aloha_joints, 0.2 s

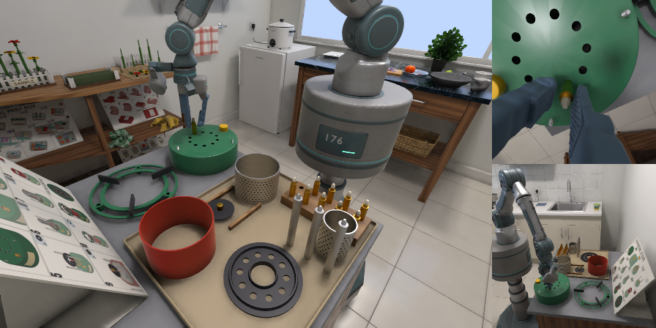R joints 57 42 105 0 33 94, 325 -453 108, 0 0 -100, 47 -88 0, 22. Torso joints 272. Base. Camera 917 19 454, -75 -35 -56, -43 90 2
[0.997, 0.737, 1.834, 0.007, 0.569, 1.646, 0.24, 0.272, 0.000, 0.000, 0.000]

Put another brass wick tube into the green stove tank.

[0.996, 0.672, 1.835, 0.007, 0.636, 1.648, 0.24, 0.272, 0.000, 0.000, 0.000]
